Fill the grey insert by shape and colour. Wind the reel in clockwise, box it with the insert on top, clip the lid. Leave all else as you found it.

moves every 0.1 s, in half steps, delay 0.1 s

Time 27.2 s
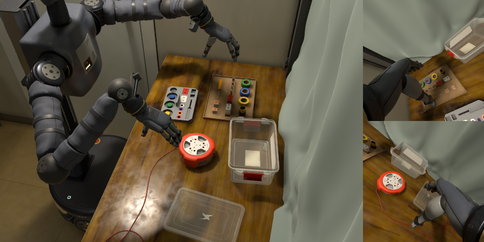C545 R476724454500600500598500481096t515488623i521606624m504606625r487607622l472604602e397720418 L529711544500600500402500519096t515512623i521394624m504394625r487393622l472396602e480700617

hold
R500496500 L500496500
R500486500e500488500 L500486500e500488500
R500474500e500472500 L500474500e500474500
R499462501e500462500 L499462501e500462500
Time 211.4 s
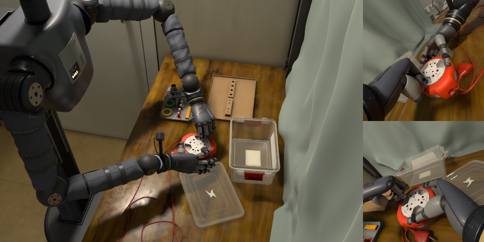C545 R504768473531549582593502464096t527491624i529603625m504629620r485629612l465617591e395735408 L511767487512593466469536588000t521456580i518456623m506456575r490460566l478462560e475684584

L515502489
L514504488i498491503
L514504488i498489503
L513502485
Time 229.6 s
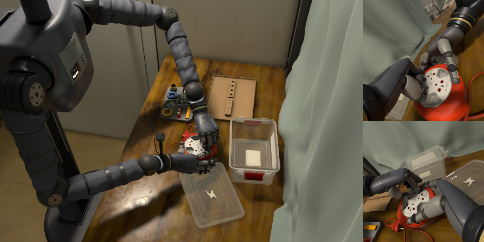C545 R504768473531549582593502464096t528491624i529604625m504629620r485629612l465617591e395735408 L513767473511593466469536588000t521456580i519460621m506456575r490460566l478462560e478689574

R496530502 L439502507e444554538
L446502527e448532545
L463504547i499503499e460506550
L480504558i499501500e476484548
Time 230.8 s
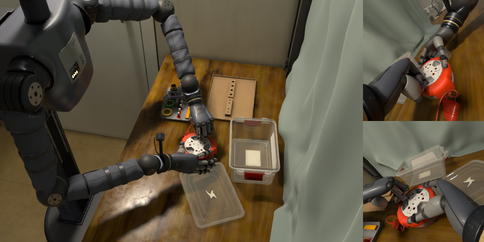C545 R504768473531549581593502464096t528492624i529605625m504629620r485629612l465617591e395735408 L511767486511593466469536588000t521456580i520465619m506456575r490460566l478462560e476684582

L511502497i500498501
Li499497502
hold
L511502494i499496502
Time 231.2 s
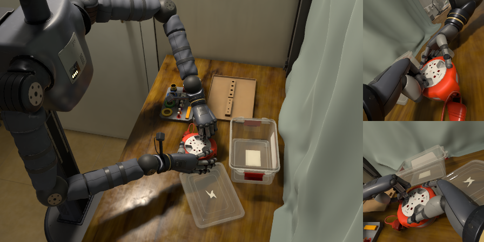C545 R504768473531549581593502464096t528492624i529605625m504629620r485629612l465617591e395735408 L512767486511593466469536588000t521456580i519466618m506457575r490460566l478462560e477683581

L514504488
L513504485
L513502485i498494503
L512504484i497493504
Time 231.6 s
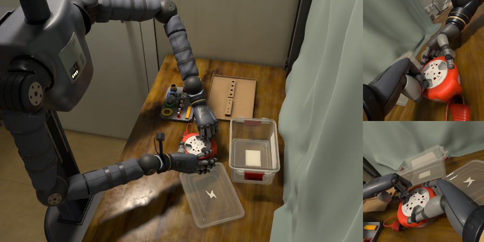C545 R504768473531549581593502464096t528492624i529605625m504629620r485629612l465617591e395735408 L513767485511593466469536588000t521456580i520467617m506457575r490460566l478462560e478683580

L508504483i497492504
L506504481i497492504
L503504481i497493503
L502504483i496493503
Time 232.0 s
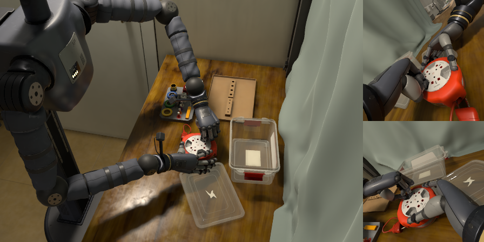C545 R504768473531549581593502464096t528492624i529605625m504629620r485629612l465617591e395735408 L515767482511593466469536588000t521456580i519463619m506456575r490460566l478462560e479683577

L500504482i496493503
L502504480
L502504483
L499504483
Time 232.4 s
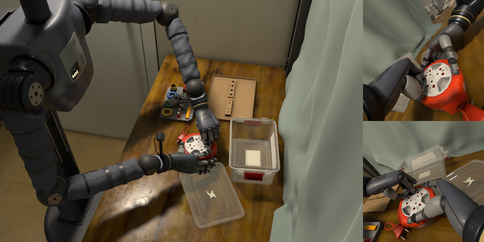C545 R504768473531549581593502464096t528492624i529605625m504629620r485629612l465617591e395735408 L515767480511593466469536588000t521456580i519460621m506456575r490460566l478462560e479684576

L498504482i497496502
L498502482
L496504480i497497501
L493504481
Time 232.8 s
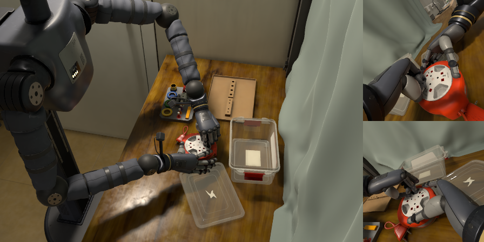C545 R504768473531549581593502464096t528492624i529605625m504629620r485629612l465617591e395735408 L515767478511593466469536588000t521456580i518459622m506457575r490460566l478462560e479685575

L492504482
L492504482
L491504483i498498501
L491504486i498499500
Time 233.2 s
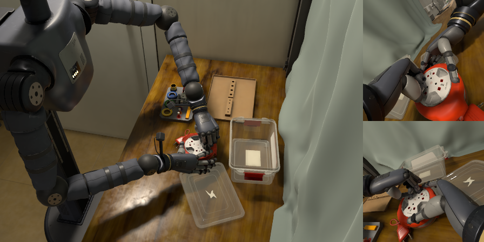C545 R504768473531549581593502464096t528492624i529605625m504629620r485629612l465617591e395735408 L514767475511593466469536588000t521456580i518458622m506456575r490460566l478462560e478688575

L489504485i498500500
L488504486
L488504486i499501500
L488504489i499502499
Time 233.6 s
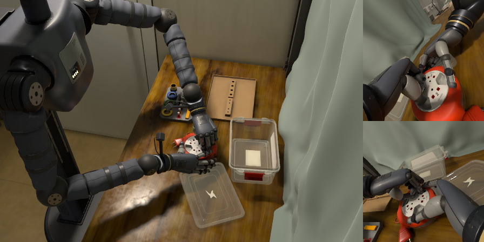C545 R504768473531549581593502464096t528492624i529605625m504629620r485629612l465617591e395735408 L512767473511593466469536588000t521456580i518457622m506457575r490460566l478462560e477690575

L488504489
R494530500 L487504491i499502499
L484504491
L485504492i500504498
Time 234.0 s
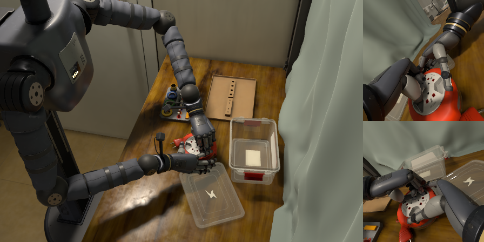C545 R504768473531549581593502464096t528492624i529605625m504629620r485629612l465617591e395735408 L510767472511593466469536588000t521456580i518456623m506456575r490460566l478462560e475693575

L484504494
L484504494i500506497
L484502497
L484502497
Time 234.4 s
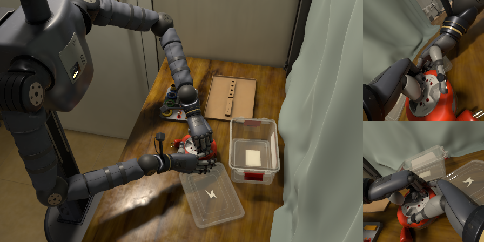C545 R504768473531549581593502464096t528492624i529605625m504629620r485629612l465617591e395735408 L508767471511593466469536588000t521456580i518455623m506456575r490460566l478462560e473696576

L484502497
L484504499i501507497
L484502499
L484502499i501508497
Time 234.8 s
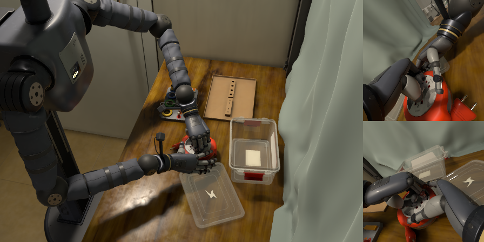C545 R504768473531549581593502464096t528492624i529605625m504629620r485629612l465617591e395735408 L505767472512593466469536588000t521456580i518454623m506456575r490460566l478462560e471698578

L504502498500500500500i501509496
Li502510496
Li502508496
hold
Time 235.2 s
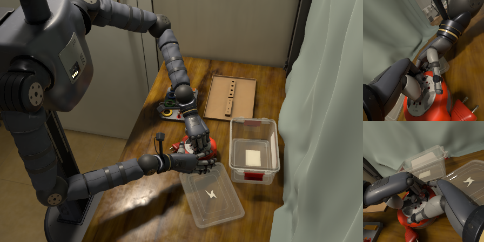C545 R504768473531549581593502464096t528492624i529605625m504629620r485629612l465617591e395735408 L505767471512593466469536588000t521456580i518457623m506457575r490460566l478462560e471698578

Li501506497
hold
L500504503i501505497
L497504503i501506497
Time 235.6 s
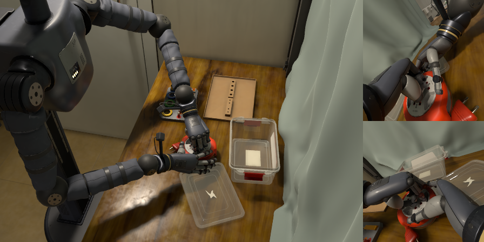C545 R504768473531549582593502464096t528492624i529605625m504629620r485629612l465617591e395735408 L505767471512593466469536588000t521456580i518457623m506456575r490460566l478462560e471698578

L493502502
L492502503
L489504503
L488504505
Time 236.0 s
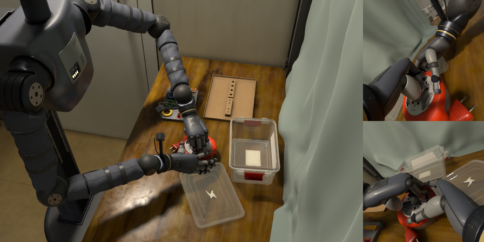C545 R504768473531549581593502464096t528492624i529605625m504629620r485629612l465617591e395735408 L504767472512593466469536588000t521456580i518456623m506457575r490460566l478462560e469699579

L488502505i502508496
L488502505i502509496
L488504505
L486504506i498506497
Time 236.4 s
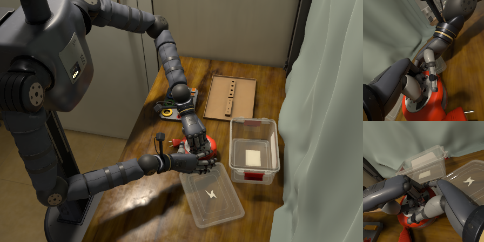C545 R504768473531549581593502464096t528492624i529605625m504629620r485629612l465617591e395735408 L502767473512593466469536588000t521456580i521458622m506457575r490460566l478462560e467700581

L489502506i499504498
L489502506i499504498
L489504509i499502499
L489504509i499503498
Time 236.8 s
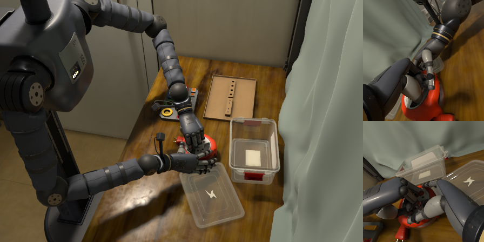C545 R504768473531549581593502464096t528492624i529604625m504629620r485629612l465617591e395735408 L500767474512593466469536588000t521456580i518458622m506456575r490460566l478462560e466701582

L489504509
L491504510i500506497
L491504510i499507497
L491504510i499507497
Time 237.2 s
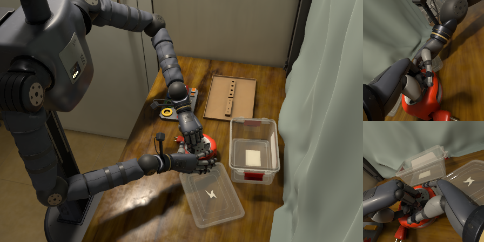C545 R504768473531549581593502464096t528492624i529604625m504629620r485629612l465617591e395735408 L499767477512593466469536588000t521456580i517450625m506456575r490460566l478462560e464701584

L492504512
L494504513i501512495
L495504514i502515494
L497502516i503518494
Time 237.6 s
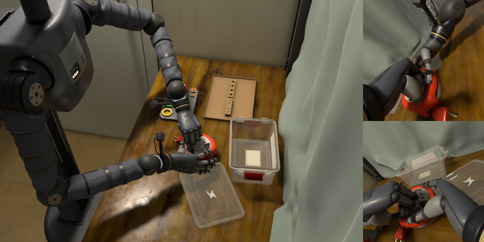C545 R504768473531549582593502464096t528491624i529604625m504629620r485629612l465617591e395735409 L498767478512593466469536588000t521456580i516445626m506456575r490460566l478462560e464700586

L503502500500500500500
hold
L501504501i503517493
Li504516493
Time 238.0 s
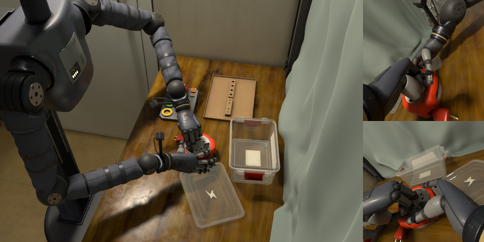C545 R504768474531549581593502464096t528491624i529603625m504629620r485629612l465617591e395735409 L498767478513593466469537588000t521456580i517449625m506457575r490460566l478462560e464700586

hold
Li502514494
Li503515493
L500504500
L500504492501500501500
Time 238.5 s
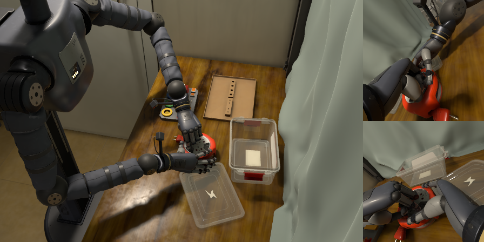C545 R504768474531549581593502464096t528491624i529603625m504629620r485629612l465617591e395735409 L498767478513593466469537588000t521456580i517450625m506456575r490460566l478462560e464700586

L498504490i501511495
L497504494500500503500
L497490497i501509496
L496470499
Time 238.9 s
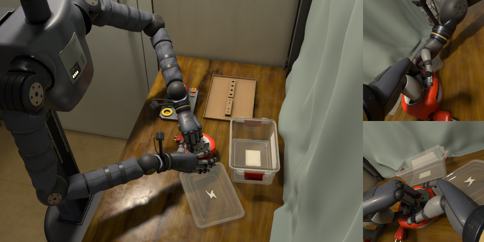C545 R504768474531549581593502464096t528491624i529603625m504629620r485629612l465617591e395735409 L499767477513593466468536588000t521456580i517453624m506457575r490460566l478462560e464701585

L492454512
L488448535
L487458547i499496502
L486478552i498492504
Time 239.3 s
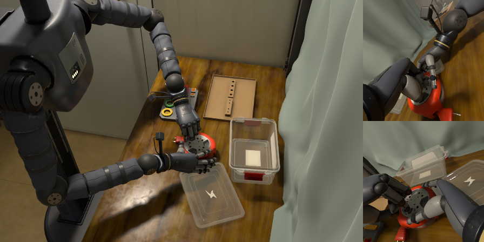C545 R504768474531549581593502464096t528491624i529603625m504629620r485629612l465617591e395735409 L496758480512593466468536588000t521456580i519462620m506457575r490460566l478462560e463696590

L489492539i498492504
Li499495502
L504502501
hold
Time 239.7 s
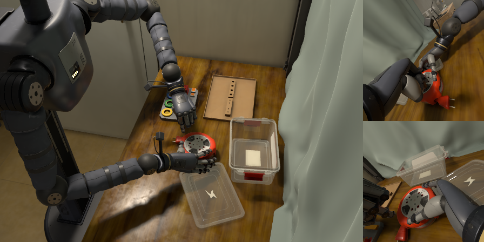C545 R504768474531549581593502464096t528491624i529603625m504629620r485629612l465617591e395735409 L493755489512593466468536588000t521456580i517453624m506457575r490460566l478462560e459691598

hold
R497518497
R498500496
R498478493492498509500
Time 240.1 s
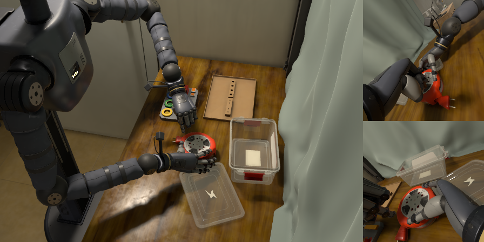C545 R504768474531550581593502464096t527491624i528604625m504629620r485629612l465617591e395735409 L494755489512593466468536588000t521456580i517453624m506457575r490460566l478462560e460691597

R495458485486498509500
R493452481479498508500
R492462479475498510500
R493474481476498508500
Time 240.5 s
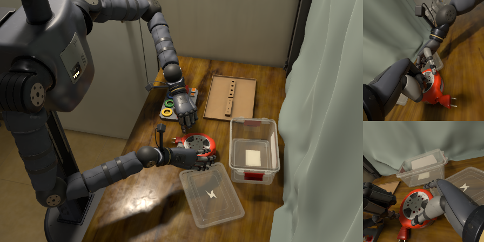C545 R503761471527559576593504464096t516492624i521602625m504629620r485629612l465617591e394735407 L494755488512593466468536588000t521456580i517453624m506457575r490460566l478462560e460691597

R497488489488500505500
R500498497496500502500
hold
R500500500
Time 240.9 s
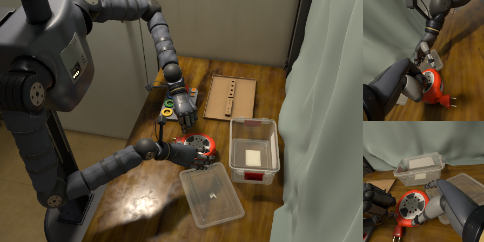C545 R502758468524568569593504464096t516492624i521602625m504629620r485629612l465617591e396735406 L494755488512593466468536588000t521456580i517453624m506457575r490460566l478462560e460691597

R500492500 L500494500
R500476500 L500478500
R500456500 L500460500
R500436500 L499440499
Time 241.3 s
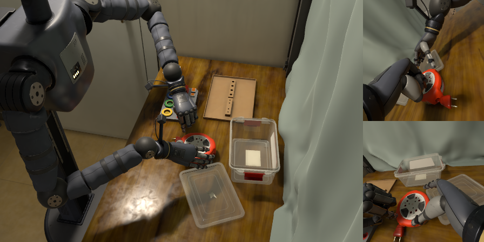C545 R502755468524568569593504464096t516492624i521602625m504629620r485629612l465617591e396734406 L494753488512593466468536588000t521456580i517453624m506457575r490460566l478462560e460690598

R500424500 L500428500
R500418500 L500424500
R500420500 L499428499
R500432500 L500438500
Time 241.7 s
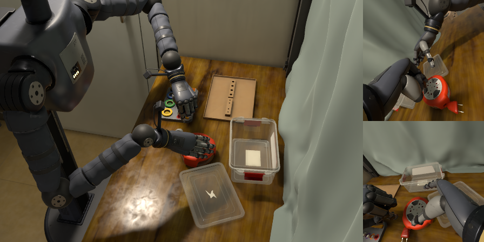C545 R502739468524568569593504464096t516492624i521602625m504629620r485629612l465617591e401734406 L494738489512593466468536588000t521456580i517453624m506457575r490460566l478462560e461683601

R499452501 L500454500
R500476500 L500478500
R500494500
hold
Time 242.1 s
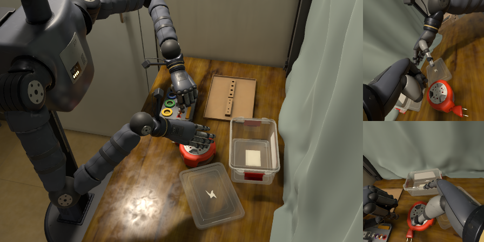C545 R501728468524568569593504464096t516492624i521602625m504629620r485629612l465617591e405733406 L494728489512593466468536588000t521456580i517453624m506457575r490460566l478462560e462678602

hold
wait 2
L497498500
L494498500
hold
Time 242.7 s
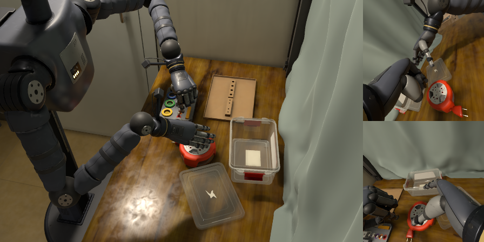C545 R501728468524568569593504464096t516492624i521602625m504629620r485629612l465617591e405733406 L494728489512593466468536588000t521456580i517453624m506457575r490460566l478462560e462678602

hold
hold
B500500502
B500500512
B500500528
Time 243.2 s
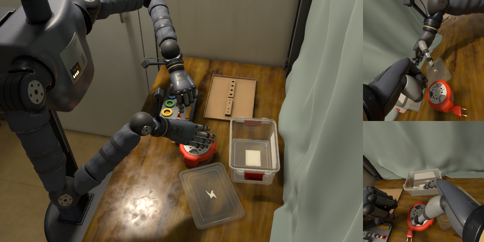C545 R501729468524568569593504464096t516492624i521602625m504629620r485629612l465617591e406733406 L493728489512593466468536588000t521456580i517453624m506457575r490460566l478462560e461678603

R500500503 B500500545
L499498504 B500500557
B500500563
R500500503 L499500501 B500500565
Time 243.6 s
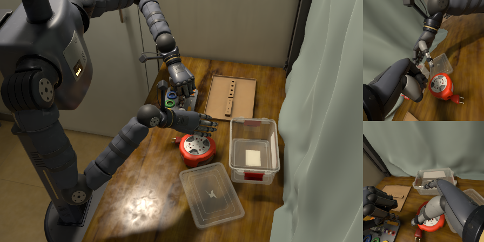C545 R503729483515568572597504476096t516492624i521602625m504629620r485629612l465617591e416733409 L493728502516593468458536583000t521456580i517453624m506457575r490460566l478462560e447678611

B500500561
B500500552
B499500538
R500500497 L501500499 B499500522
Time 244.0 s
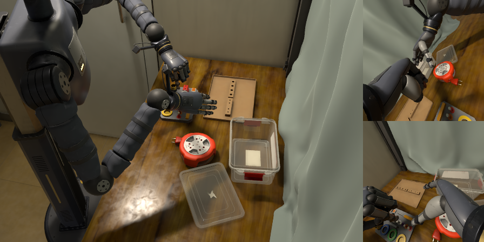C545 R503729506502568573600504494096t516492624i521602625m504629620r485629612l465617591e430733417 L489728523521593471443536574000t521456580i517453624m506457575r490460566l478462560e424678621

hold
R500500494 L501500496
R501500496
hold
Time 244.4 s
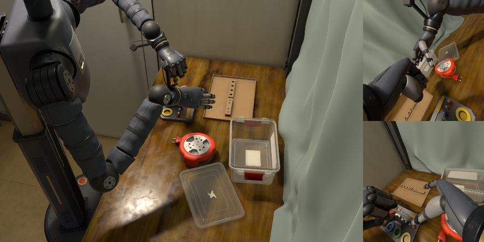C545 R502729510499568573600504498096t516492624i521602625m504629620r485629612l465617591e433733419 L487728527522593472440536572000t521456580i517453624m506457575r490460566l478462560e418678623

hold
hold
R500508500e500510500 L500508500e500510500
R500526500e500526500 L500524500e500526500
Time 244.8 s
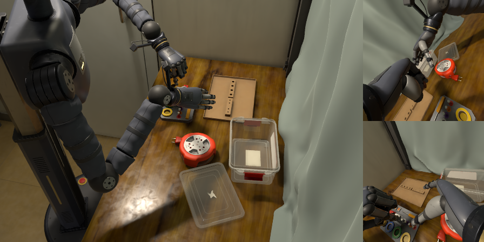C545 R502729510499568573600504498096t516492624i521602625m504629620r485629612l465617591e432733419 L487728526522593472440536572000t521456580i517453624m506457575r490460566l478462560e418678623

R500540500e500538500 L500540500e500538500
R500546500e499542499 L500546500e500544500
R500544500e499542499 L500544500e500544500
R500534500e501540501 L500534500e500538500
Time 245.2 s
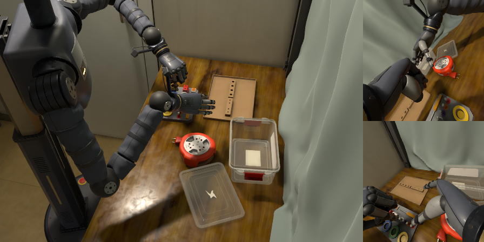C545 R502736510499568573600504498096t516492624i521602625m504629620r485629612l465617591e432740418 L487736526522593472440536572000t521456580i517453624m506457575r490460566l478462560e418686623

R500518500e503524503 L500518500
R500504500
hold
L499500499
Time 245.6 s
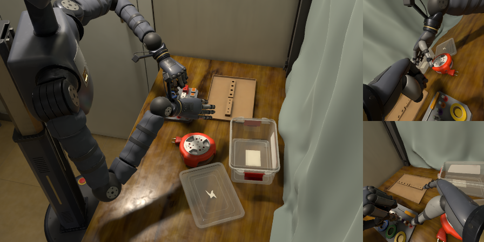C545 R502741510499568573600504498096t516492624i521602625m504629620r485629612l465617591e433746419 L487741526522593472440536572000t521456580i517453624m506457575r490460566l478462560e418691623

hold
hold
Rm500497502
Rt500498500i498501500m500475506r500486506l500497503 L500500500
Rt500497499i496502499m500434493r502445506l504475514
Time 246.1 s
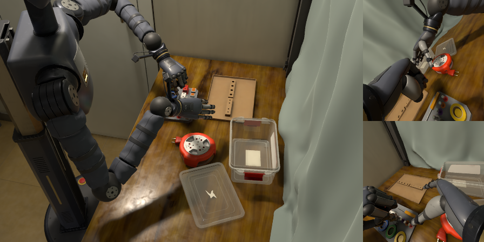C545 R502741510499568573600504498096t516492624i521602625m504628620r485629612l465617591e432745419 L487741526522593472440536572000t521456580i517453624m506457575r490460566l478462560e418691623

Rt500496499i495503499m502425466r504417477l511437506
Rm503445454r504431454l513427474
Ri498502499m502479465r503467450l508449458
Rr501494472l503484463
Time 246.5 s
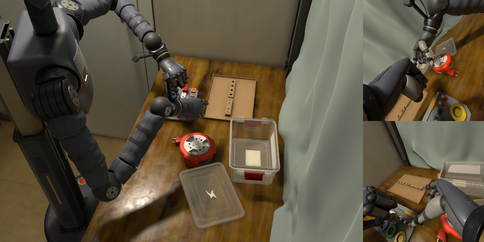C545 R502741510499568573600504498073t516489623i516605624m505549593r489546594l476555597e432745419 L487741526522593472440536572000t521456580i517453624m506457575r490460566l478462560e418691623

Rm500498493l500499485
Rm500500495r500500498
Rr500500499l501500498
hold
